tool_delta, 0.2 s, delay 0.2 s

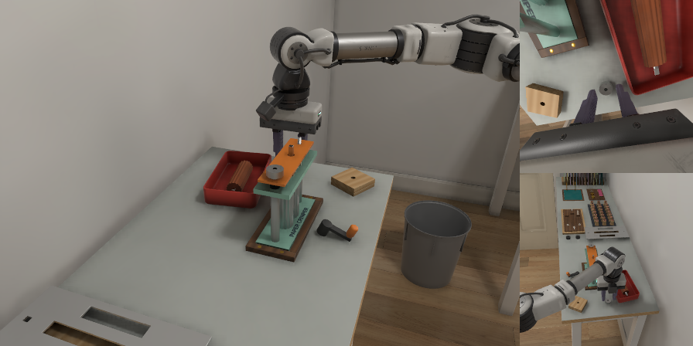R 52 415 788, 0 100 -1, -93 0 37, 35. Base. Camera 451, -1 49 87, 100 2 0

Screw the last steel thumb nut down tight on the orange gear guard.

R499500519 B500500500
